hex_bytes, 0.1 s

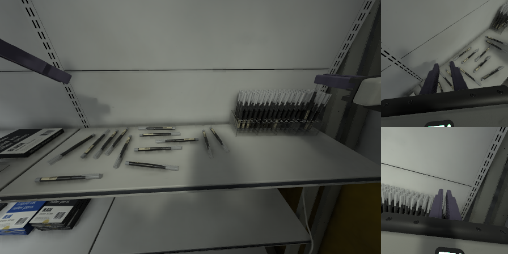R 391 71 392, -1 7 100, 99 -12 2, 9. L -318 53 329, 39 67 63, 86 0 -52, 30. Base. Head 13 31. Camera 1367, 0 51 86, 100 0 0

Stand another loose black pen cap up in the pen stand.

7B482C8127FE7ED858FFF800800800800800800C47800800800800800
